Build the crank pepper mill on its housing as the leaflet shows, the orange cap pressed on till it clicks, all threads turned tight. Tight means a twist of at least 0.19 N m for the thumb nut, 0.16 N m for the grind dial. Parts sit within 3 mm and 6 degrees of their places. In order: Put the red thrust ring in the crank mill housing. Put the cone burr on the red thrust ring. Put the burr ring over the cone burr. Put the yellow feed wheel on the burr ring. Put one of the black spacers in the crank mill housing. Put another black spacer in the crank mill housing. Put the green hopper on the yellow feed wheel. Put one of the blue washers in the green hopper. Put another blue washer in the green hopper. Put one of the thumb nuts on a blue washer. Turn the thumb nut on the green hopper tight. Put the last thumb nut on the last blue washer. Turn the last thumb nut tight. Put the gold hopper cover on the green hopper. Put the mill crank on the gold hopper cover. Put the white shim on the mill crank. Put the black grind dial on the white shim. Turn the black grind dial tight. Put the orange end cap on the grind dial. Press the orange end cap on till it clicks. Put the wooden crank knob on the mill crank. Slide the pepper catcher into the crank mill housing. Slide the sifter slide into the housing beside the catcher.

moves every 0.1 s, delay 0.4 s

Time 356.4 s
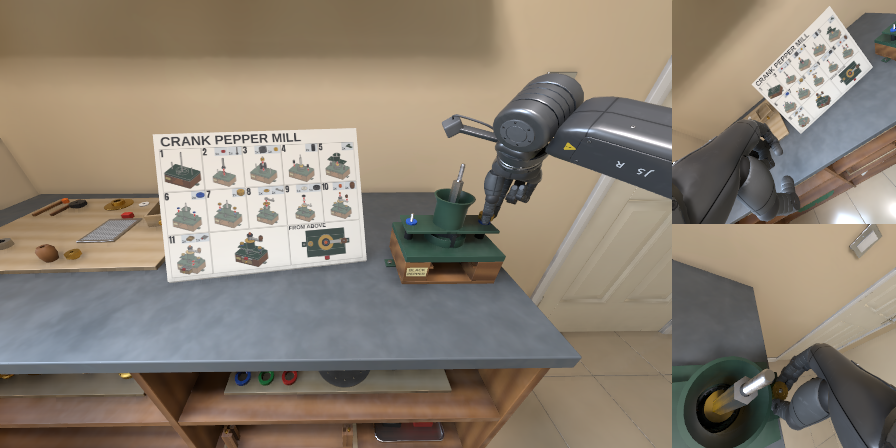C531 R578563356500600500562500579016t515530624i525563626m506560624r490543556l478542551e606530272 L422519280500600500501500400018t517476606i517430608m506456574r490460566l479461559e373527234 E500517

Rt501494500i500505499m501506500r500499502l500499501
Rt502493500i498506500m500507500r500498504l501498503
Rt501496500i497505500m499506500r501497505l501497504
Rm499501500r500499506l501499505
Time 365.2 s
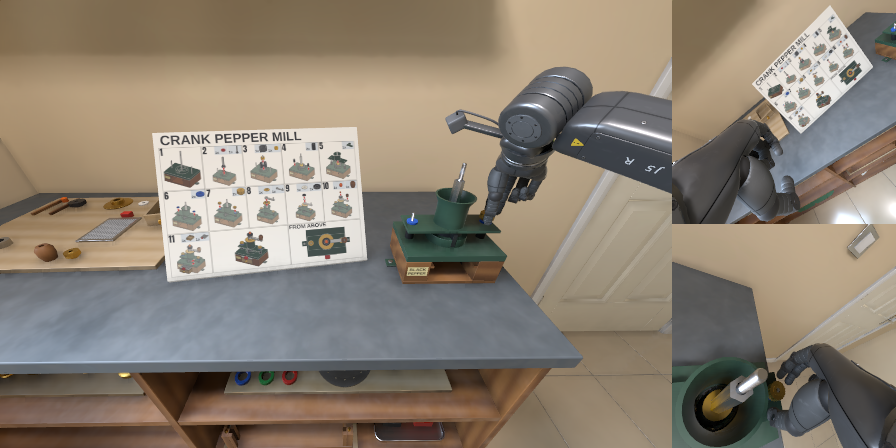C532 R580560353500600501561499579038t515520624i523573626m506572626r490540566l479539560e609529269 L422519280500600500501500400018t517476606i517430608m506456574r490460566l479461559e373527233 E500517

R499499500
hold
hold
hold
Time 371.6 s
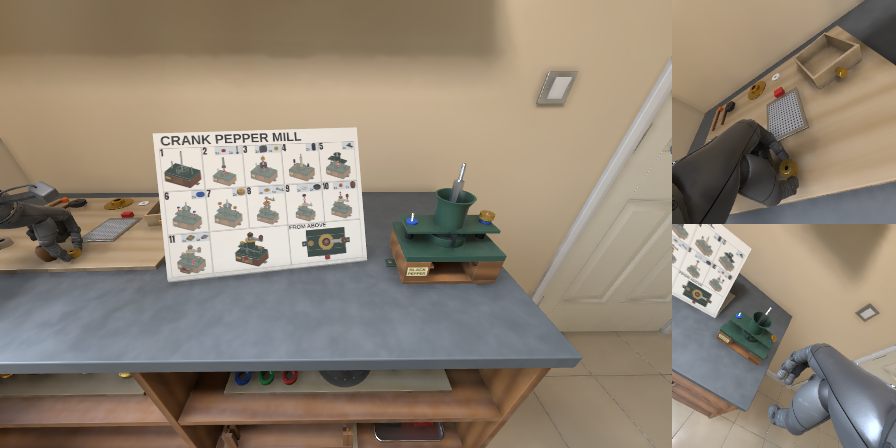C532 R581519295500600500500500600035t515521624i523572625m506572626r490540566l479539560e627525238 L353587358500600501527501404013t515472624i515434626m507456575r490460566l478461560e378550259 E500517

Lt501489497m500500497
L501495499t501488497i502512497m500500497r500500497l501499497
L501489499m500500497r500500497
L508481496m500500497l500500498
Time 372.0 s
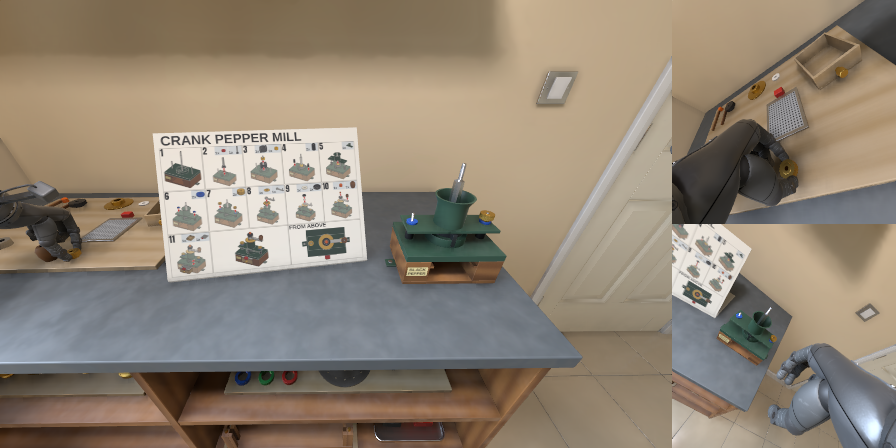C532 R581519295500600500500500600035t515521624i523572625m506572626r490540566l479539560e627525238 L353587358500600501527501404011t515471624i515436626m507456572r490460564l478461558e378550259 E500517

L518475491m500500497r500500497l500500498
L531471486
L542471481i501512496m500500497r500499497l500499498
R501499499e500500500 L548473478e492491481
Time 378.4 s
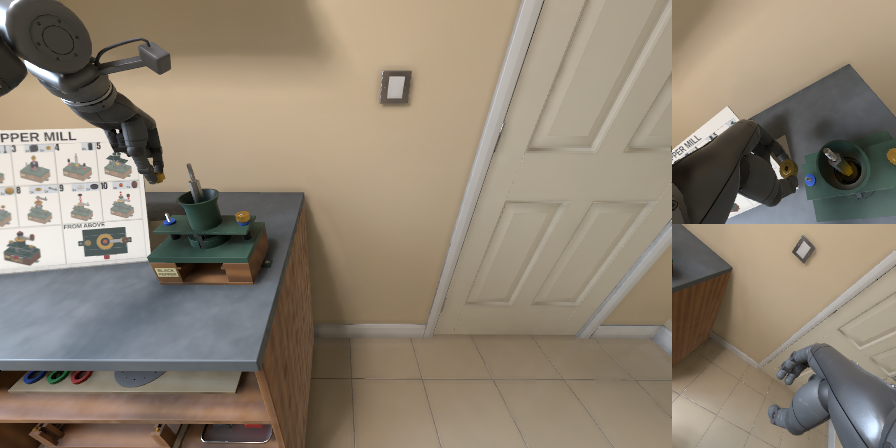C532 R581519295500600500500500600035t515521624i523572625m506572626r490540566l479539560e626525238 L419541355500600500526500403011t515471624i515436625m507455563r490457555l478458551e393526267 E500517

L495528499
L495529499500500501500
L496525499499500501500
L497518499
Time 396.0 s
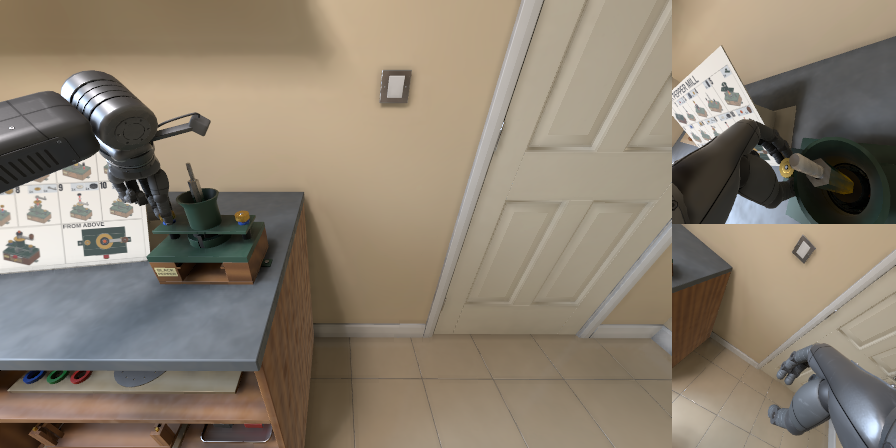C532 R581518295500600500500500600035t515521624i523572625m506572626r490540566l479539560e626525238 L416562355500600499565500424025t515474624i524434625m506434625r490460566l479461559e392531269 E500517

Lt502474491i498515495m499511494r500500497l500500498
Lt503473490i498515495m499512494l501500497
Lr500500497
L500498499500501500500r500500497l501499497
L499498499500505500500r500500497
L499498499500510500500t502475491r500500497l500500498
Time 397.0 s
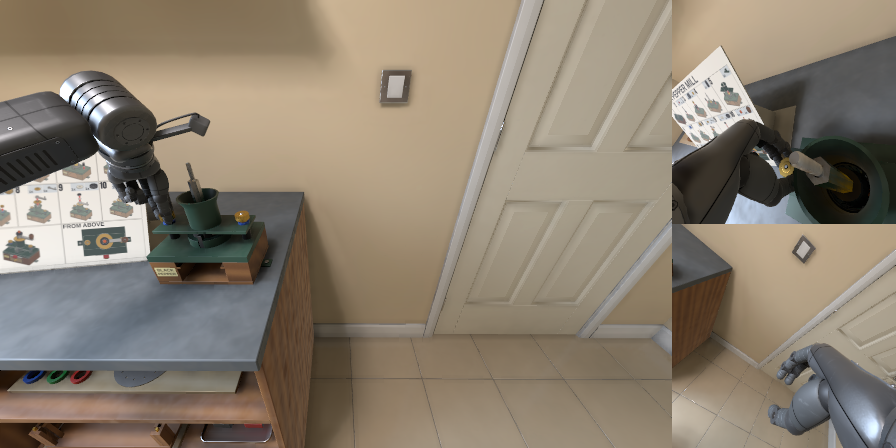C532 R581518295500600500500500600035t515521624i523572625m506572626r490540566l479539560e626525238 L416562355500600500562500422017t516470624i525438625m505440625r490460561l479460555e391532268 E500517

L500498499500514500500t501465484i497521492m500515492l500499499
L500499499500514500500t500465484r499499499l500499499
L500499499500514499500i497521492
L501498499500514500500
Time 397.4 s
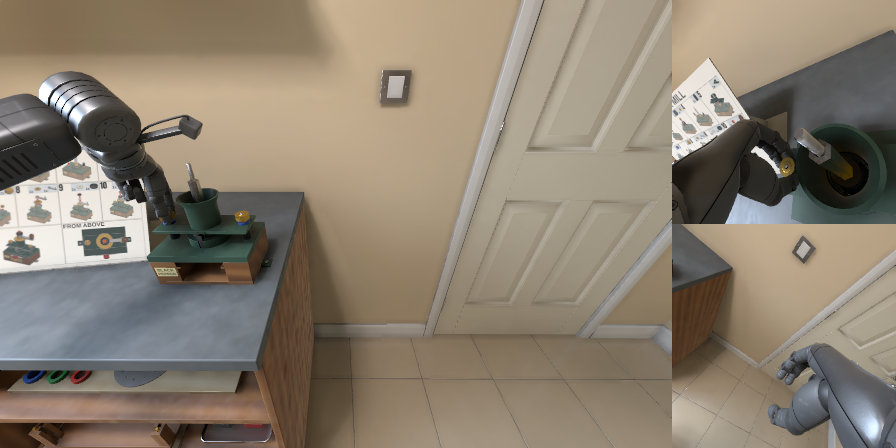C532 R581519295500600500500500600035t515521624i523572625m506572626r490540566l479539560e627525238 L416563355500600499546500411016t518470624i523437626m505441625r490460558l479460552e388533266 E500517

L501498499500514500500t499465484r500498499l500499499
L501499499500514500500
L501499499500514499500
L501498499500514500500
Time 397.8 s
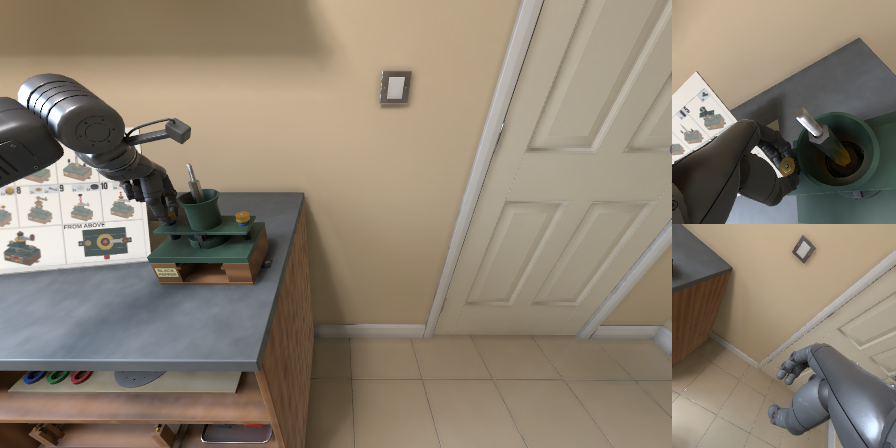C532 R581519295500600500500500600035t515521624i523572625m506572626r490540566l479539560e627525238 L416563355500600499531500405016t518470624i526438625m506441625r490459557l478459551e386535265 E500517

L501498499500514500500
L501499498501514500500
L501499498501514500500
L501498498500513500500
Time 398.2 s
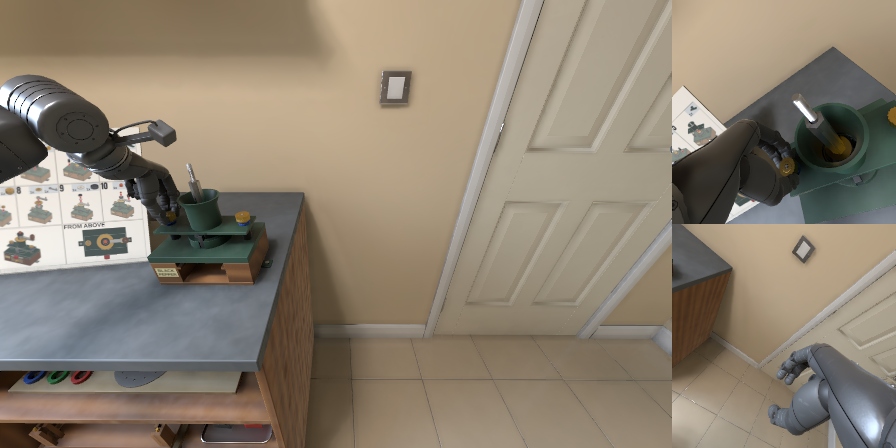C532 R581519295500600500500500600035t515521624i523572625m506572626r490540566l479539560e627525238 L416563355500600499513499401016t518470624i525437626m505441625r490457556l478458550e385537264 E500517

L501498499499509500500t498465484m500514493
hold
Li495522491m500512494
hold
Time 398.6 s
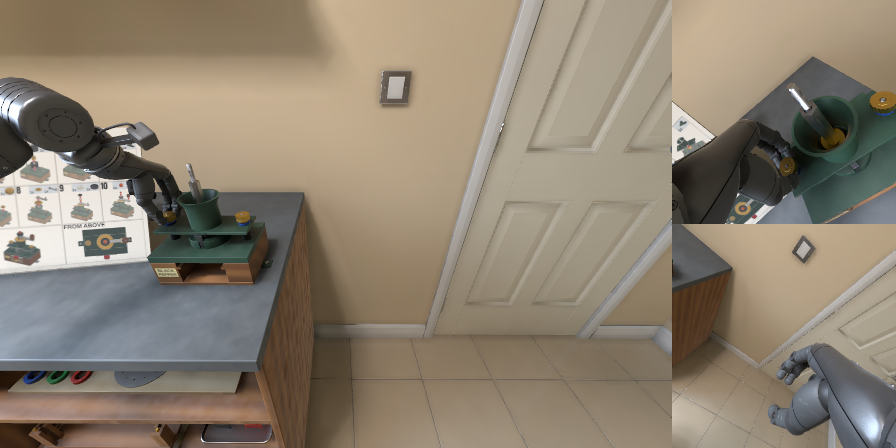C532 R581519295500600500500500600035t515521624i523572625m506572626r490540566l479539560e627525238 L416563355500600500495500400016t518470624i525437626m505441624r490457556l478458550e383539263 E500517

hold
L501498499500500500500
hold
hold
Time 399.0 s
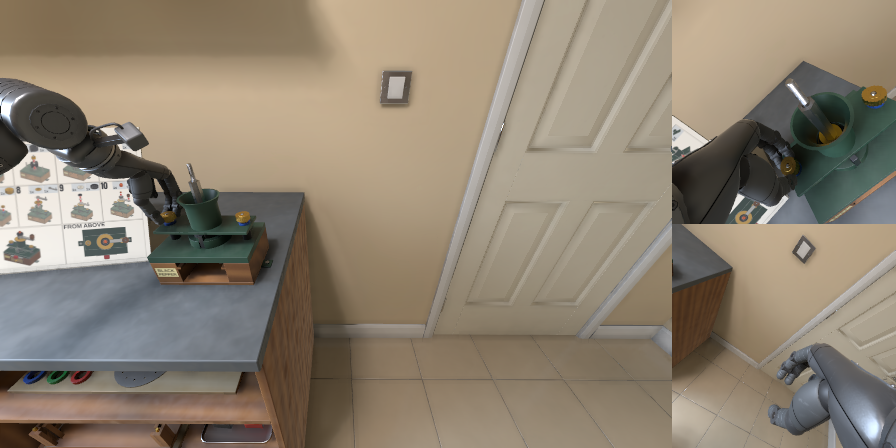C532 R581519295500600500500500600035t515521624i523572625m506572626r490540566l479539560e627525238 L416563355500600500488500401015t515469624i524437626m506442624r490457556l478458550e383539263 E500517

hold
L501499499
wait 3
Lt501475490i498516494m499508496
Lt500492498i499505499m500502499
Lt500501500i500499500m500499500
Lt500501500i499499500m501499500
Lt500501500i500498500m500498500
Lt500502500i500498500m500498500
Lt500505500i500494500m500492500r500501502l500501501
Lt500506500i500495499m500489500r500502504l500501503
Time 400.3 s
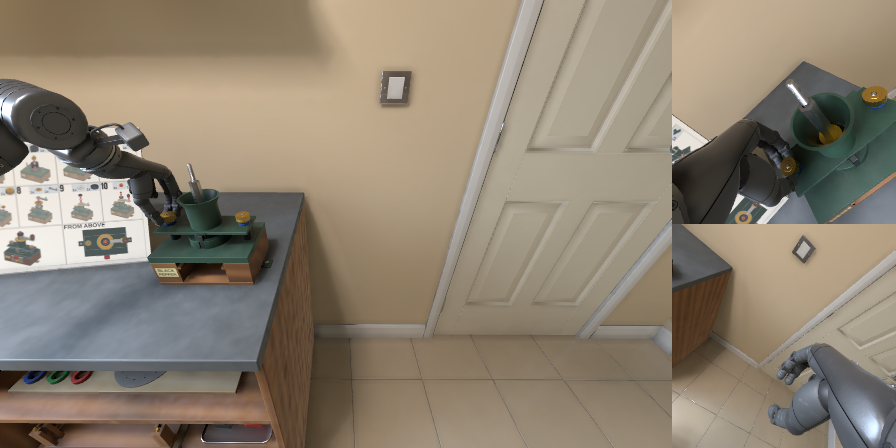C532 R581519295500600500500500600035t515521624i523572625m506572626r490540566l479539560e627525238 L416563355500600500488500401019t515472624i524435626m506440625r490457556l478458550e383540263 E500517

Lt500503500i500497499m500490500r500501503l501502506
Lm500496500r500501506l501501504
L499498499500498500500i500501500r500501505l501502504
L500498498500492500500m500502500r500500504l501502503
L502498498500485500500r500500502
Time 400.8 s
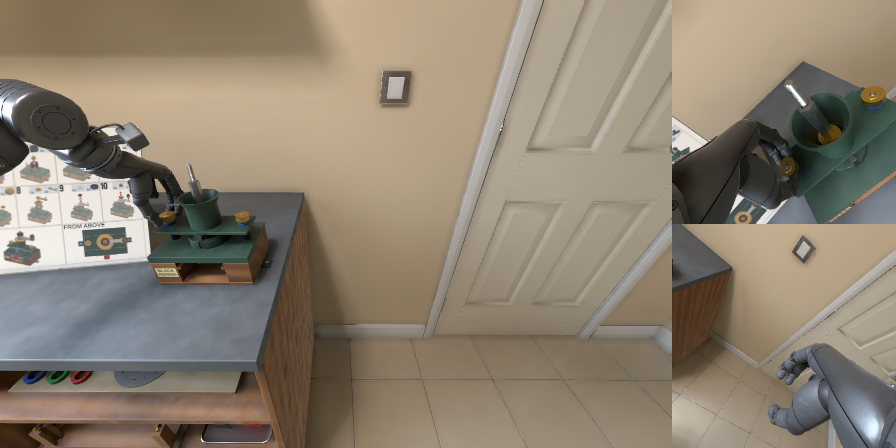C532 R581519295500600500500500600035t515521624i523572625m506572626r490540566l479539560e627525238 L416563355500600500488500401029t515476624i524430626m506433625r490458558l478459552e383540263 E500517

L502499498500481500500r500500502l500500502
L501499499501480500500
L500499499501479500500
L500498499500480500500r500500501
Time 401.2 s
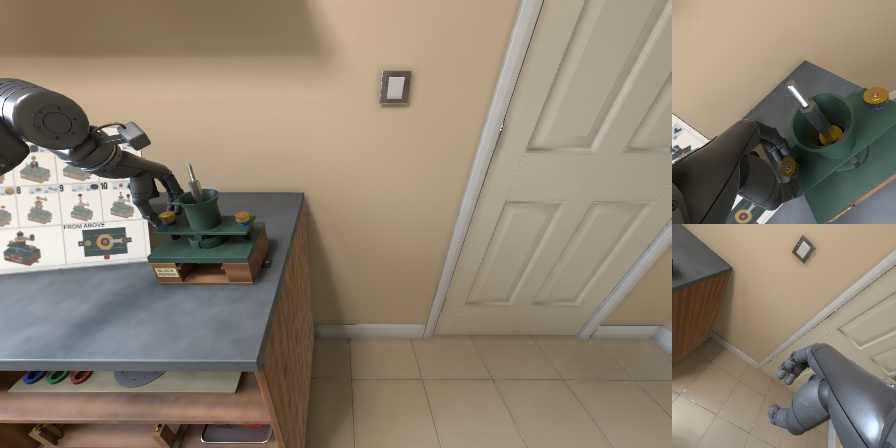C532 R581519295500600500500500600035t515521624i523572625m506572626r490540566l479539560e627525238 L416563355500600500492500400032t515477624i524430625m506429625r490460564l479461557e383539263 E500517

L500498499500480500500
L500498499500480500500e510489506
L500499498500479501500
L500498498500480500500
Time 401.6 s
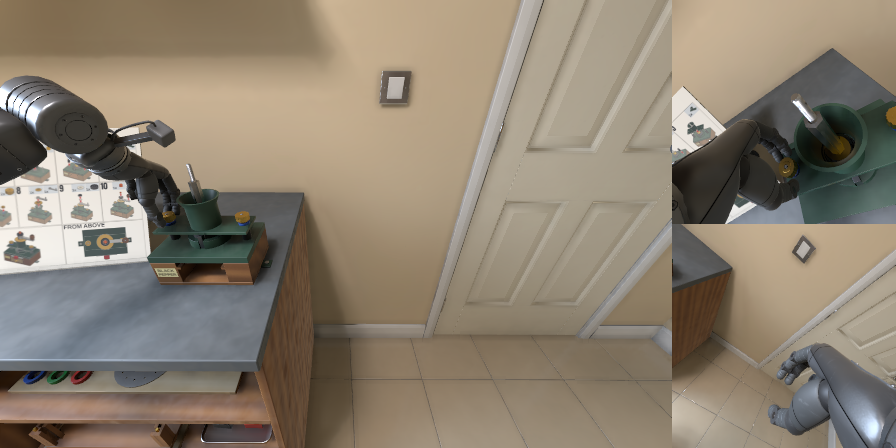C532 R581519295500600500500500600035t515521624i523572625m506572626r490540566l479539560e627525238 L416563355500600500522500402032t515477624i524430625m506430625r490460566l479461559e385537265 E500517

L500499499500480500500
L500499499500482500500
L500499499500488501500
hold
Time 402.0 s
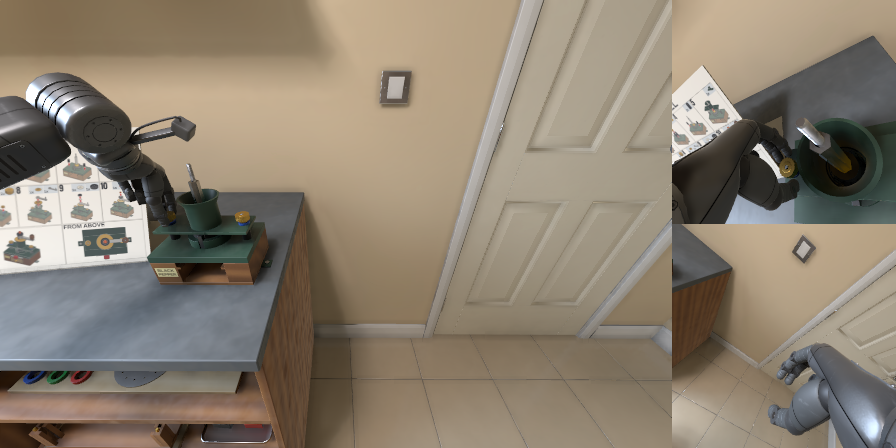C532 R581519295500600500500500600035t515521624i523572625m506572626r490540566l479539560e627525238 L417562355500600500548500412032t515477624i524430625m506430625r490460566l479461559e389533267 E500517

hold
Lm500499500
Lt500496500i500505500m500504500
hold
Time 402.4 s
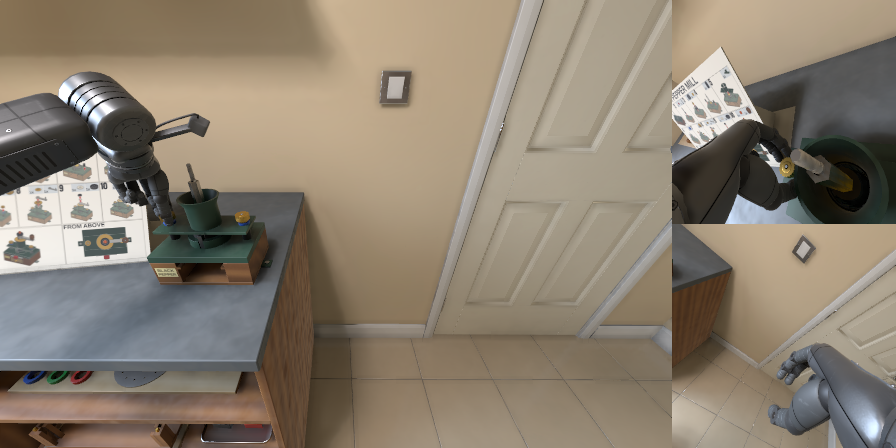C532 R581519295500600500500500600035t515521624i523572625m506572626r490540566l479539560e626525238 L416562355499600500565500424031t515477624i524430625m506430625r490460566l479461559e392532270 E500517

Lt500496500i500505500
Lt500496500i500505500m500504500
Li500505500m500504501
Lt500501500i499500500
Lm500504500
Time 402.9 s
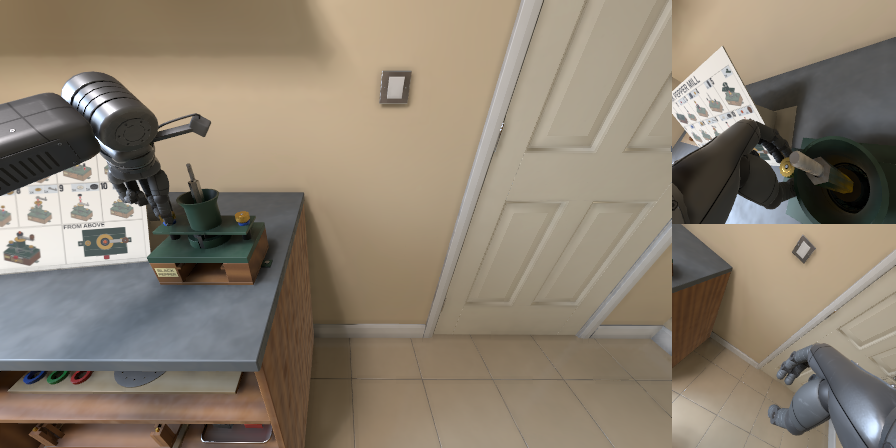C532 R581519295500600500500500600035t515521624i523572625m506572626r490540566l479539560e627525238 L416562355499600500565500424025t515473624i524434625m506434625r490460566l479461559e392532270 E500517

Lt500498499i499503499m500501499
Lt501483495i499511497m500507496r500500498l500499499
Lt503473491i498516495m499512494r500500497l501500497
Lt503473491l501499497
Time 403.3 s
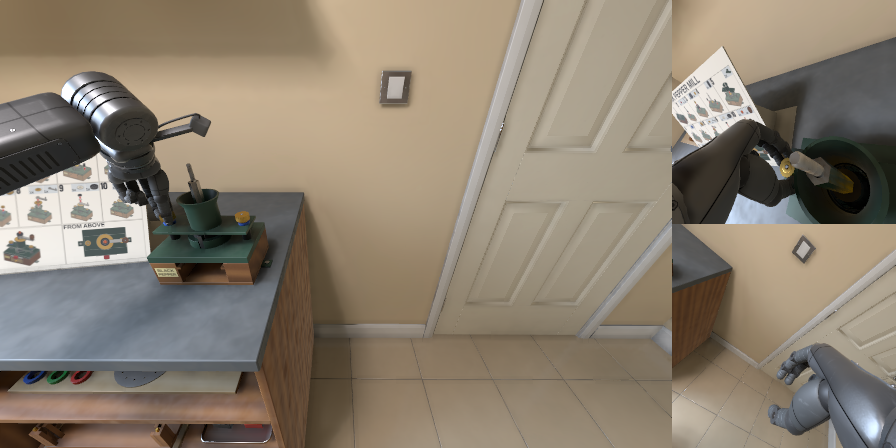C532 R581519295500600500500500600035t515521624i523572625m506572626r490540566l479539560e627525238 L416562355499600500565500424022t515473624i524435626m506437626r490460566l479461559e392532270 E500517

Lr500500497
L500499499500503499500t502475491i498515495r500500497l501499498
L499499499500508499500l500500498
L499499499500512500500r500500497l500500498
L500499499500514500500t502474489i497516494m500511495l500500498
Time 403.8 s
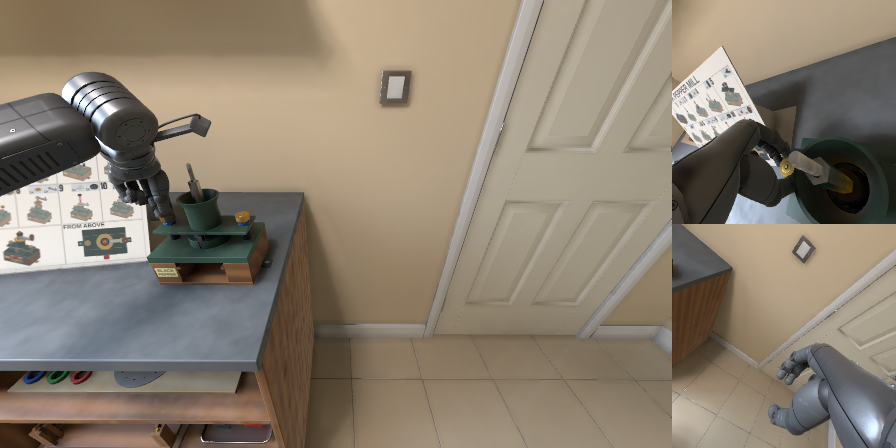C532 R581519295500600500500500600035t515521624i523572625m506572626r490540566l479539560e627525238 L417562355499600500565500424017t515470624i524437625m505439624r490460564l479461557e392532270 E500517

L500499499500514500500t502470487i496518493m500512494r500499497l500499498
L500499499500514500500t501467485i496520492m500514493l500499498
L500499499500514500500t500466484i497522491r500499498l500499498
L500499499500514500500r499499498
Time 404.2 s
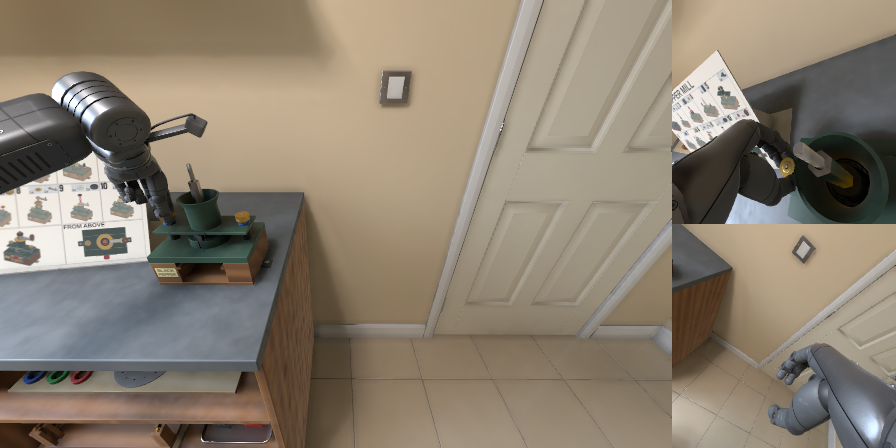C532 R581519295500600500500500600035t515521624i523572625m506572626r490540566l479539560e627525238 L416562355500600500558500419017t516470624i525437625m505440624r490460560l479460555e390533268 E500517

L501499499500514500500m501513494l500499499
L502499500500514500500
L501498500500514500500e496500495
L502498500500514500500
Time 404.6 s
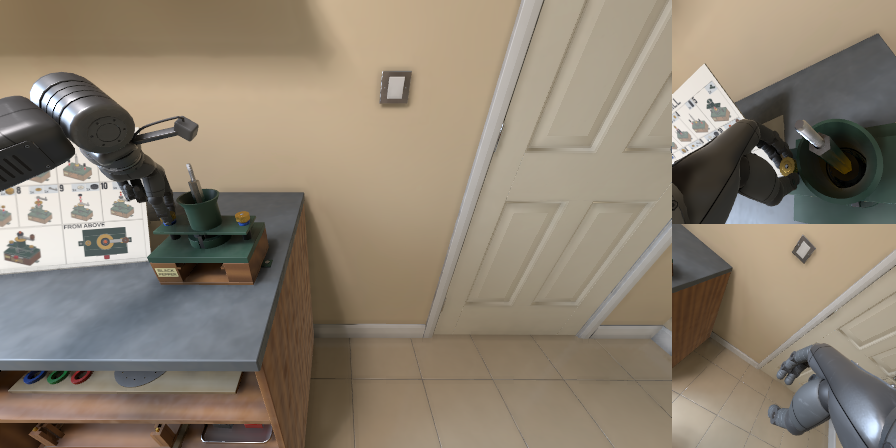C532 R581519295500600500500500600035t515521624i523572625m506572626r490540566l479539560e627525238 L416562355500600500542500409016t519469624i523436626m505441624r490459558l478459552e388535266 E500517

L502498499500514500500t497466484m500511495r500499499
L503499499500514499500
L503498499500514499500
L503498499500514500500
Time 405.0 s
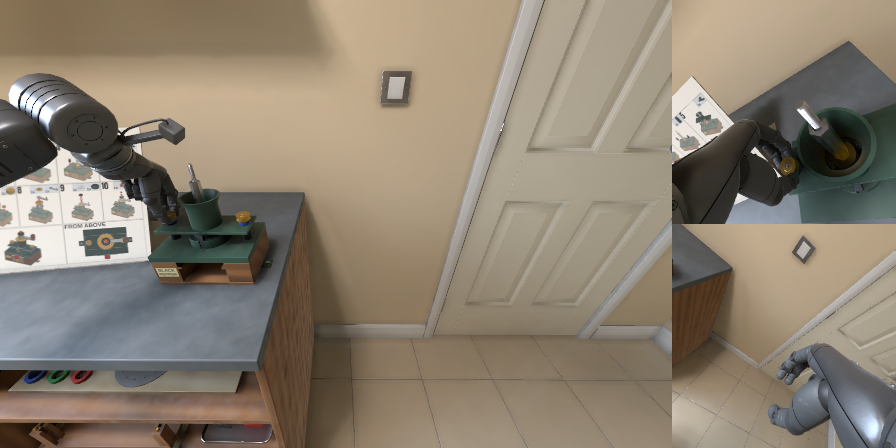C532 R581519295500600500500500600035t515521624i523572625m506572626r490540566l479539560e627525238 L416563355499600499522500403014t520469624i527437625m506442624r490458556l478458551e385536264 E500517

L503498499500515500500t495466484i494523491m500509495
L503498499500515500500
L504498499500512500500
hold
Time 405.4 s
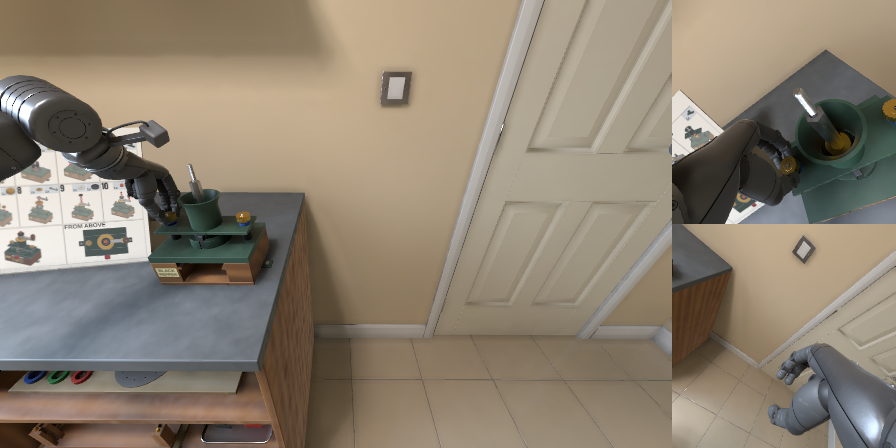C532 R581519295500600500500500600035t515521624i523572625m506572626r490540566l479539560e627525238 L416563355500600499505499400014t520469624i527437626m506443624r490457556l478458551e384538263 E500517

hold
L501498499500500500500
Lt494466484m500508496
hold
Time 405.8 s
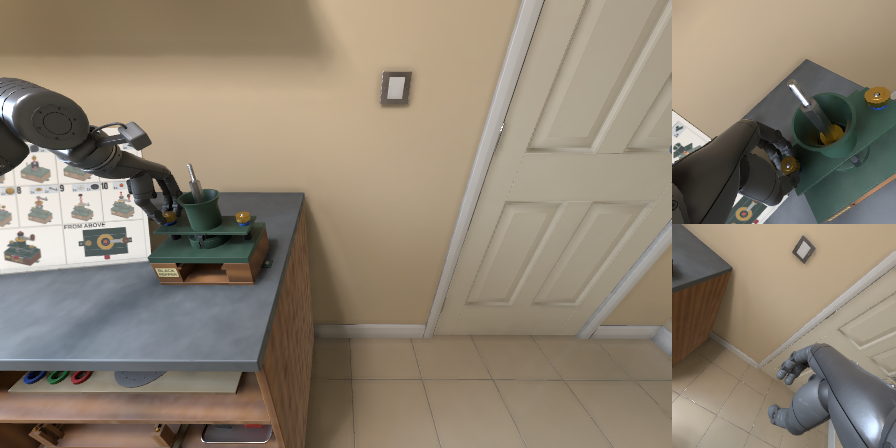C532 R581519295500600500500500600035t515521624i523572625m506572626r490540566l479539560e627525238 L416563355499600500488500401014t520469624i528437626m506443623r490457556l478458551e383540263 E500517

hold
Li492524490m500508497
L500499499500500500500
hold
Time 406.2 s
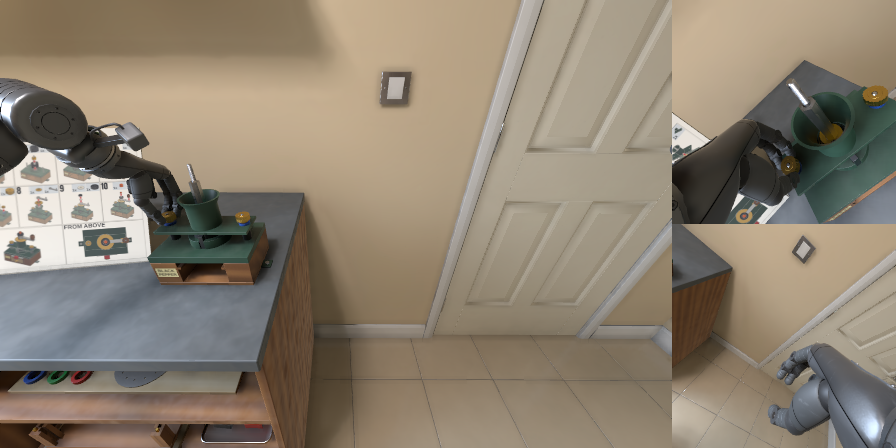C532 R581519295500600500500500600035t515521624i523572625m506572626r490540566l479539560e627525238 L416563355499600500489500401014t519469624i528437626m506443623r490457556l478458551e383540263 E500517

hold
hold
Lt497478491i499517494m500506497
Lt499494499i500504499m500501500
L500499499t500501500i500499500m500499500
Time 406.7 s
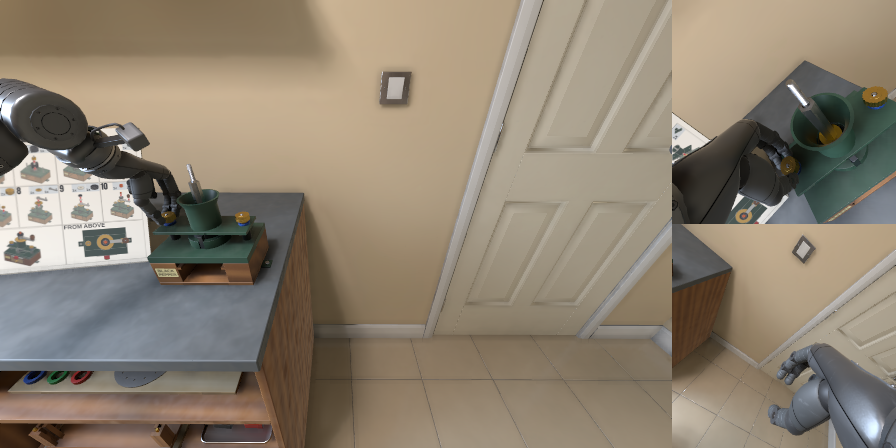C532 R581519295500600500500500600035t515521624i523572625m506572626r490540566l479539560e627525238 L416563355499600500489500401015t518469624i523435626m505442624r490457556l478458551e383540263 E500517

Lt500501500m500498500
Lt499501500i499499500m500497500
Lt499502499i500498499m500496500
Lt498506500i500494499m500490501r500501502l500501501
Lt497506500m501489501r500503503l500500503
